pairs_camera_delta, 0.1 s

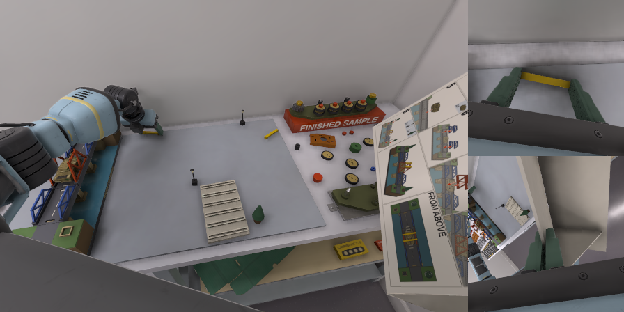R 461 -63 268, -48 46 75, 81 57 16, 3. L -316 -93 819, 5 34 94, 100 5 -7, 69. Base. Head 15 46. Camera 1405, 0 -69 -72

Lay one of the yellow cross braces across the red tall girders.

R: position x=+0 y=+0 z=-1 rotation rx=+0.1 ry=-0.1 rz=+0.1 grip=+1 | L: position x=-6 y=-14 z=-21 grip=-6 | base forward=+0 left=+0 turn_left=+0.0
